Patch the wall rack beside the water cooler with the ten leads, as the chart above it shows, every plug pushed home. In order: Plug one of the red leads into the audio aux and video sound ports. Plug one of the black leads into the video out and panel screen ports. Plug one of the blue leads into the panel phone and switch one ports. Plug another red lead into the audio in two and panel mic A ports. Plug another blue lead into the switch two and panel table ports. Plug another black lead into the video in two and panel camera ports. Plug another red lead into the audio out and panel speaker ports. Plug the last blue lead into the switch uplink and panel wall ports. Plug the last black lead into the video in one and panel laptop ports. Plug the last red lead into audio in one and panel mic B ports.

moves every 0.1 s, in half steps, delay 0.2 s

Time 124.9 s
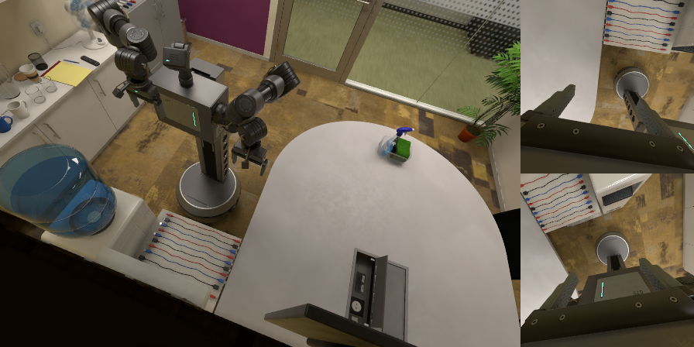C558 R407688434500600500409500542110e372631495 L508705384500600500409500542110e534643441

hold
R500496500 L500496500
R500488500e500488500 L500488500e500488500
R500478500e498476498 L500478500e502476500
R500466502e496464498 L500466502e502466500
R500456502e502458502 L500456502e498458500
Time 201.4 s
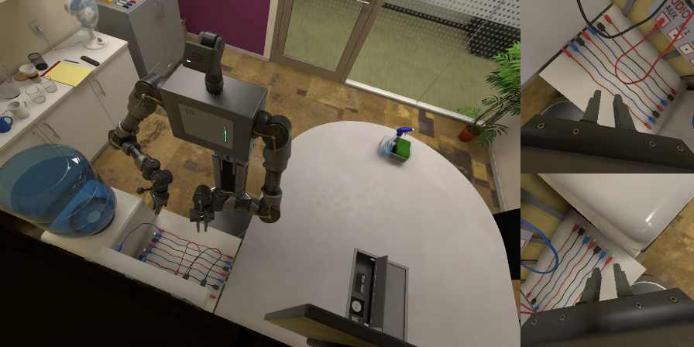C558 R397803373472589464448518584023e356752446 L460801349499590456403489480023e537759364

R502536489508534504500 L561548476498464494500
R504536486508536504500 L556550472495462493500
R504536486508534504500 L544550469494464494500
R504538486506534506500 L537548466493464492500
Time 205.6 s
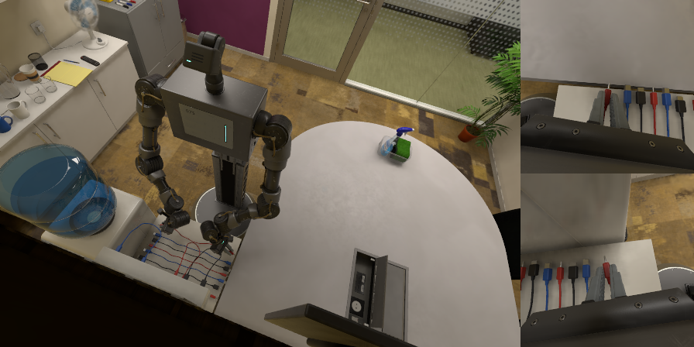C558 R400833367442581511520501598011e389761419 L495833333549583472451500413011e537761369

R523466500494470494500 L491438510501538508500
R523468498494470494500 L490438508503538508500
R521468499494468494500 L489438510503538509500
R521468499494468494500 L489438510503538509500
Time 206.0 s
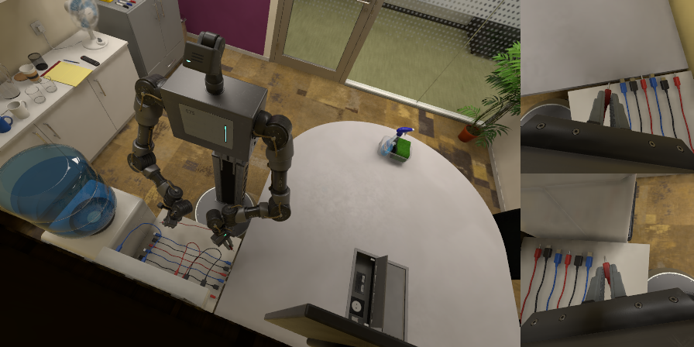C558 R404826368445583496500505600011e380760423 L493821336535586462430497428011e549758365

R521468499495468491500 L489438510503538508500
R521468499497470491500 L490440508503538508500
R523466498497468491500 L490440508503538508500e536498519
R524464496495466493500 L488438508505538507500e531502527
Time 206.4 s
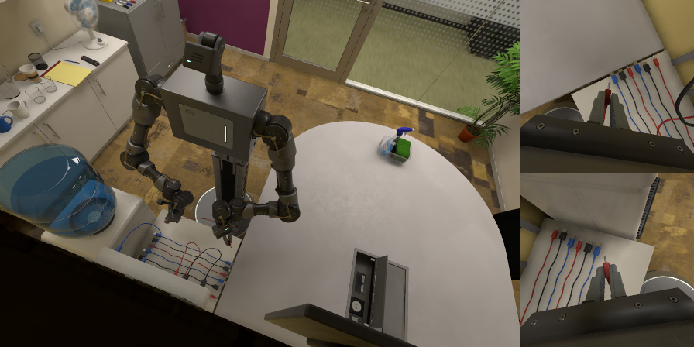C558 R409819368452585480477510597011e373757424 L491808338518589457413494450011e558755364

R525460493496464495500 L490434508504536505500e521504524
R528454488497464497500 L489434504501536504500
R531452485499462498500 L487438500498534501500
R534448482498462501500 L486440496496530499500
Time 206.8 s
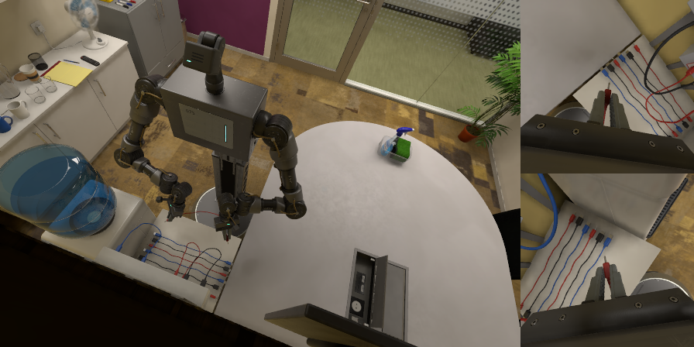C558 R414811367463587467455515588011e367754424 L489795340502590457404490475011e565755368

R534446477497462503500 L487442492493526498500
R533444473498462505500e513504493 L488444490491524499500
R531444461499462509500 L483444483490524497500
R527442446498462511500 L479442471488526496500
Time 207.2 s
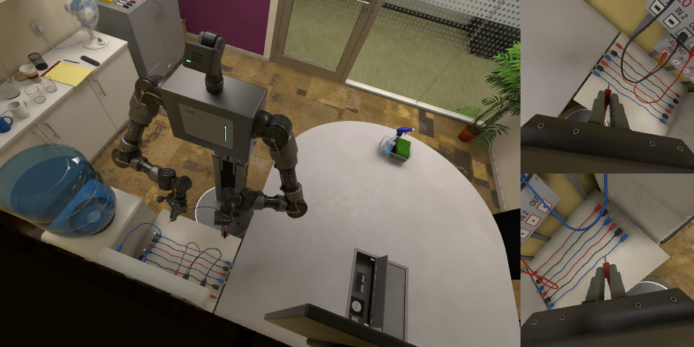C558 R420800363474586457433516572011e366753423 L486782339492589456401490498011e565755369

R523442426496466514500 L474442458484524497500
R515444410496470514500 L469446443482522498500
R509456399495474517500 L467452437482520496500
R502476399495478515500 L469458437483518495500
